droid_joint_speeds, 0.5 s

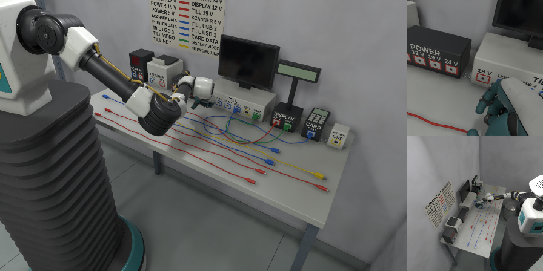R joints -11 55 100 59 -39 33, 445 -437 54, 15 44 -89, 95 -32 0, 13, tips 17 27 106, 17 67 108, 6 44 74, -10 40 66, -21 39 59. Torso joints 433. Base. Camera -613 -752 695, 78 21 -59, 28 -96 3

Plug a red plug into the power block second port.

[0.00, 0.00, -0.01, 0.02, 0.01, -0.02, 0.86, 0.000, 0.000, 0.000, 0.000, 0.000, 0.000, 0.000, 0.000, 0.000, 0.000, 0.000, 0.000, 0.000, 0.000, 0.000, 0.000, 0.032, 0.272, 0.094]
